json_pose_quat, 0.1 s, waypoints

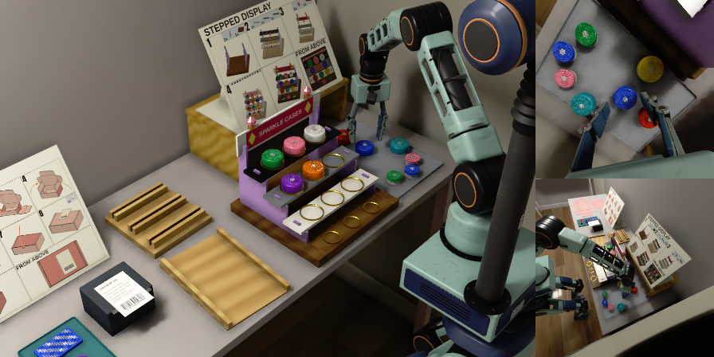R 542 -282 67, 0 0 -100, 57 82 0, 68. Base. Camera -464 1112 1206, 56 -56 -61, -71 -70 -1
{"arm": {"position": [0.542, -0.282, 0.067], "rotation": [0.001, 0.299, 0.954, 0.000], "gripper": 0.068}, "base": [0.000, 0.000, 0.000]}

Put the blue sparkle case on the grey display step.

{"arm": {"position": [0.541, -0.282, 0.048]}, "base": [-0.001, 0.000, 0.000]}
